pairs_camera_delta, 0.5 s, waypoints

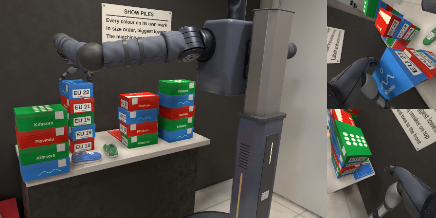R 272 -211 1531, 1 94 34, -93 -12 36, 96, tips 15 -25 116, 21 118 116, 4 120 117, -12 119 113, -27 112 96. L -421 -132 1254, -45 70 56, -77 2 -64, 96, tips 15 24 116, 21 -118 117, 4 -118 119, -13 -118 115, -28 -108 100. Base. Camera 508, 4 -97 -23

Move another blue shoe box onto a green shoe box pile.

R: position x=+0 y=+0 z=+0 thumb thumb_x=+0 thumb_y=+0 thumb_z=+0 index index_x=+0 index_y=+0 index_z=+0 middle middle_x=+0 middle_y=+0 middle_z=+0 ring ring_x=+0 ring_y=+0 ring_z=+0 little little_x=-1 little_y=+2 little_z=-2 | L: position x=-1 y=+21 z=+5 thumb thumb_x=+0 thumb_y=-2 thumb_z=+1 index index_x=+1 index_y=+3 index_z=+2 middle middle_x=+0 middle_y=+9 middle_z=+6 ring ring_x=+0 ring_y=+10 ring_z=+6 little little_x=+0 little_y=+14 little_z=+8 | base forward=+0 left=+0 turn_left=+0.0
